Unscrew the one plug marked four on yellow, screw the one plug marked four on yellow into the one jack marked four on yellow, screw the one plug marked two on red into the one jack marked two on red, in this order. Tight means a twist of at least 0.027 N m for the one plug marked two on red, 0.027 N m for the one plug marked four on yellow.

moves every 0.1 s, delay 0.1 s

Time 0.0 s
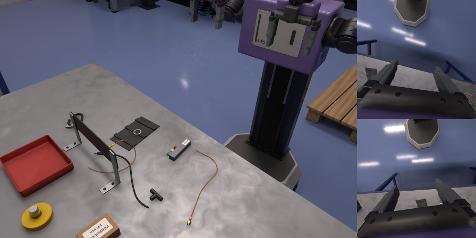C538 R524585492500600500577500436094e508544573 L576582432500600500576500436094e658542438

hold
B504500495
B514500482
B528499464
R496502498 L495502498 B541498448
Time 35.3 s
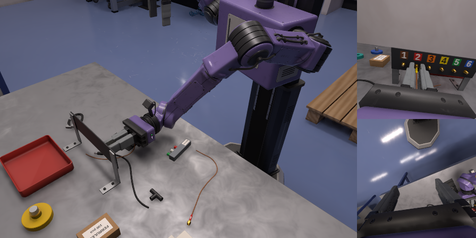C538 R483585502500600500550500413094e495544584 L451633388427500431433525570014e545569420

L500500499444499448500
L500499499444499448500e488492538
L500499500444499448500e491495530
L500499500445499448500e496497515
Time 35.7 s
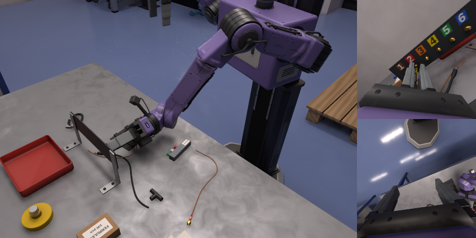C538 R483585502500600500550500413094e495544584 L451633388428499431468588533014e540566432

L500500500445500448500e498499507
L500500499445500448500e499499503
L500500499447500450500e500500500
L500499500461500463500e501500497
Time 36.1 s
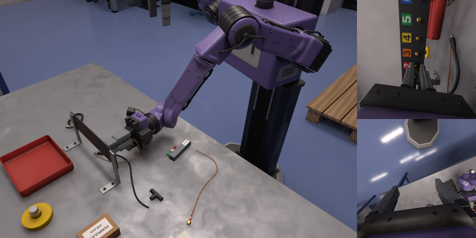C538 R483585502500600500550500413094e495544584 L451633388428500431523594476014e540566434

L500500500477500478500
hold
L500500500497500497486
hold
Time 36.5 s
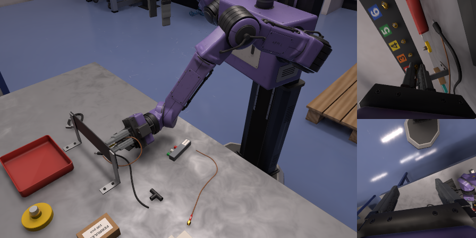C538 R483585502500600500550500413094e495544584 L451633388428500431540582458010e540566433

hold
hold
L501500500503500503500
L501500500517500516500
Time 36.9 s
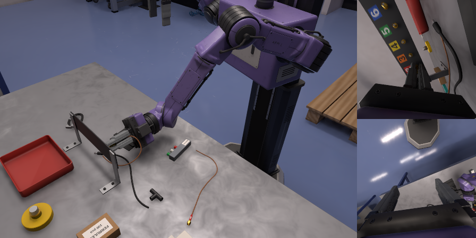C538 R483585502500600500550500413094e495544584 L451633388428500431539582459007e540566433

L501500500534500531500e507504476
L501500500547500544500
L501500500553500549500e513510461
L501500501555500551500
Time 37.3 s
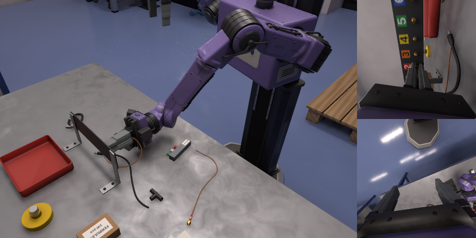C538 R483585502500600500550500413094e495544584 L451633388428500431503600497007e543568425

L501500501556500552500e515515461
L501500501556500552500
L501500501556500552500e516522463
L501500501556500552500
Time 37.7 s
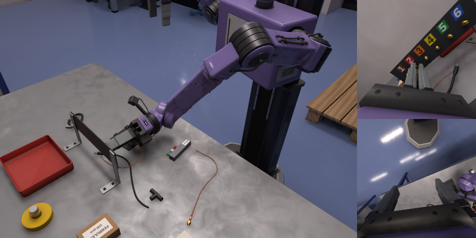C538 R483585502500600500550500413094e495544584 L451633388427500431451570552007e547573413

L501500501556500552500e517528467
L502500501556500552500
L502500501556500552500
L502500501556500552500
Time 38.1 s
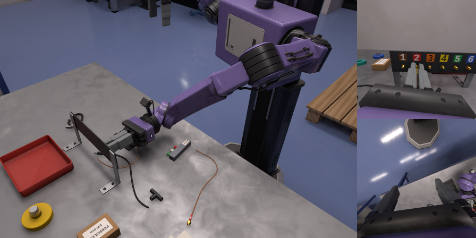C538 R483586502500600500550500413094e495544584 L451633388427500431431495572007e553581404

L502500501556500552500e511519485
L502500502557500552500e506510492
L502500502557500552500e503506496
L502500502556500552500e502502498
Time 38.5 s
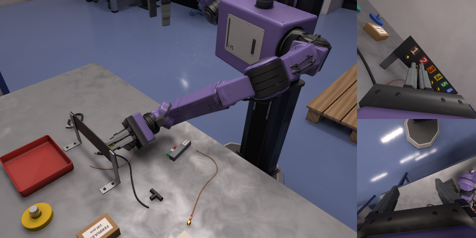C538 R483585502500600500550500413094e495544584 L451633388427500431457422546007e555586400

L502500502553500549500e500500500
L502500502539500536500
L502500502523500521500
hold
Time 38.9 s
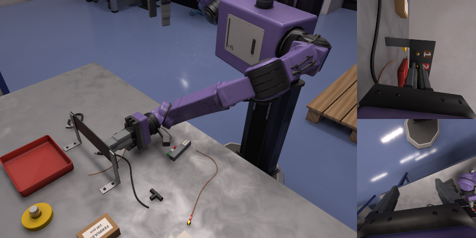C538 R483586502500600500550500413094e495544584 L451633388428500431498400503007e555586400

hold
hold
hold
L502500502483500484510
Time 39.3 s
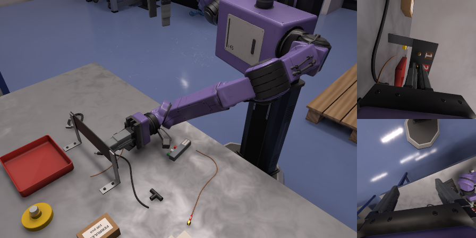C538 R483586502500600500550500413094e495544584 L451633388428500431501400500007e555586400

L502500502466500468507
L502500502451500454500
L500500500446500449500
L499500499444500448500e483473529
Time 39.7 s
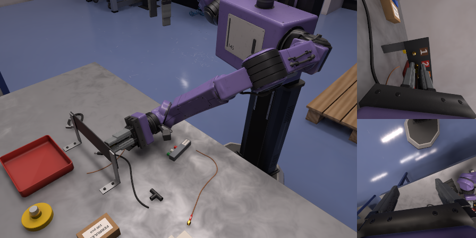C538 R483585502499600500550500413094e495544584 L451633388427500431463416539014e552579406

L499500498444499448500
L500499499444499448500e485478532
L500499499444499448500
L500499500444500448500e486482535
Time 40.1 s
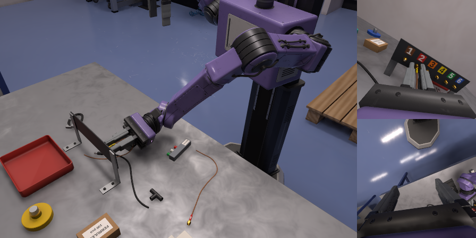C538 R483585502500600500550500413094e495544584 L451634388428500431431494572014e546572416

L500499500444500448500
L500499499444500448500e487487537
L500499499444500448500
L500499499444499448500e490492535
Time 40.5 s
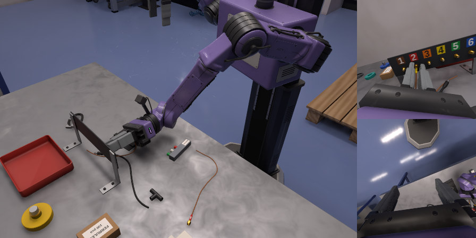C538 R483585502500600500550500413094e495544584 L451634388427500431446562557014e542567427

L500499500444499448500e493495525
L500500500444499448500e497498512
L500500499445500448500e499499505
L500500499445500448500e500499503
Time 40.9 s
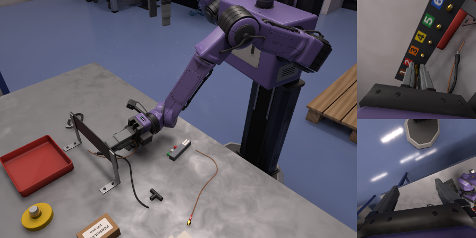C538 R483585502500600500550500413094e495544584 L451633388428500431502600498014e540566434

L500500499447500450500e500499502
L500500500461500463500
L500500500477500478500
hold
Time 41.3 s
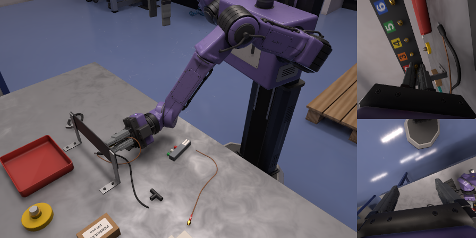C538 R483585502500600500550500413094e495544584 L451633388428500431538584461014e540566435

L500499500497500497485
hold
hold
hold
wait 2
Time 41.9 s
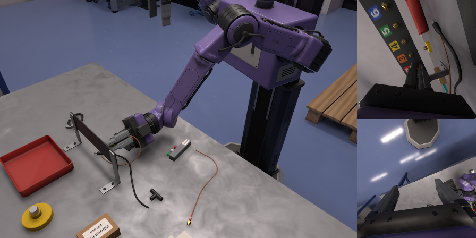C538 R483585502500600500550500413094e495544584 L451633388428500431540582458008e540566435

L501500500517500516500e504502485
L501500500534500532500
L501500500548500545500e511506464
L501500500554500550500
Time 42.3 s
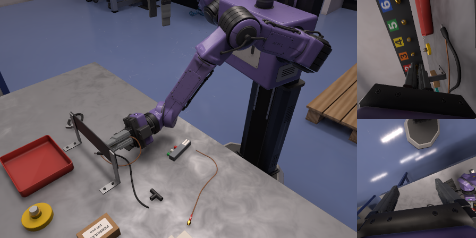C538 R483585502500600500550500413094e495544584 L451633388427500431516597483008e541566429

L500501500555500551500e513513460
L500501500556500552500
L500500500556500552500e515519461
L500500500557500552500
